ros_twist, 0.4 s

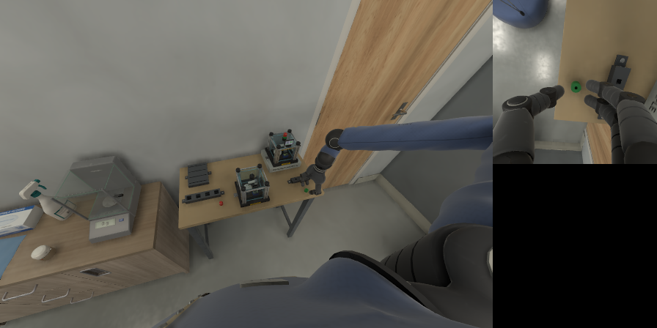R 562 -504 46, 6 1 -100, 99 10 6, 37, tips 0 -31 176, 15 28 178, -15 29 178. Base. Head -14 48. Camera 132 -29 850, 65 -16 -75, -25 -97 0

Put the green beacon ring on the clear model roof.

twist: {linear: {x: 0.000, y: -0.001, z: -0.011}, angular: {x: 0.00, y: 0.00, z: 0.00}}
gripper: {position: 0.033}
thumb: {thumb_x: 0.000, thumb_y: 0.010, thumb_z: 0.000}
index: {index_x: 0.000, index_y: -0.010, index_z: 0.000}
middle: {middle_x: 0.000, middle_y: -0.010, middle_z: -0.001}
cmd_vel: {linear: {x: 0.000, y: 0.000}, angular: {z: 0.000}}
head: {pan: 0.00, tilt: 0.00}
